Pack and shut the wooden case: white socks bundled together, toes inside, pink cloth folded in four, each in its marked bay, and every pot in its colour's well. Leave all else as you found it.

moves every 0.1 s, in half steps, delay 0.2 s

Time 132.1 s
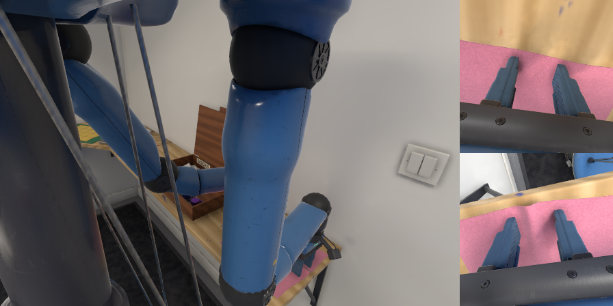C524 R564654389500600500423500436045e514592327 L528654430500600500577500564044e458582396

hold
R501510502502500499504 L500512500499500498504
R500510500500500500493 L500512500499500498493
hold
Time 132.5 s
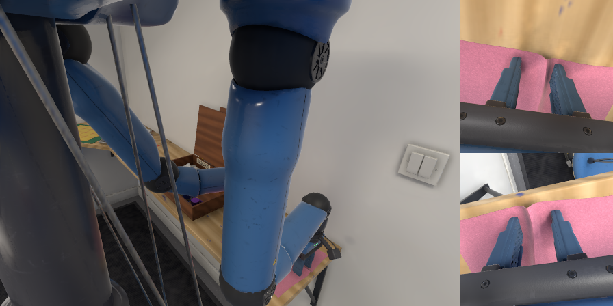C524 R564654389500600500423500436038e514592327 L528654430500600500577500564038e458582396

hold
R501510502502500499504 L498512501500500500504
R501510502502500499493
L500512500500500500493
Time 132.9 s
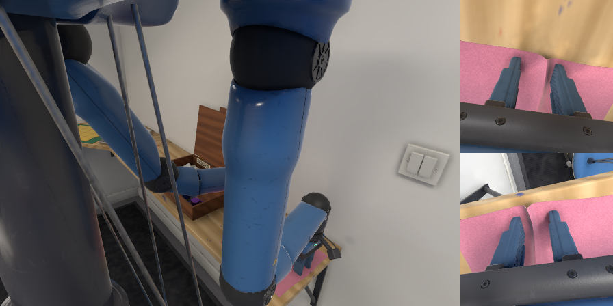C524 R564654389501600500423501436032e514592327 L528654430500600500577500564031e458582396

R503510501500500500493
R502510499500502500504
R502510499500502500493
L497512499500500500493
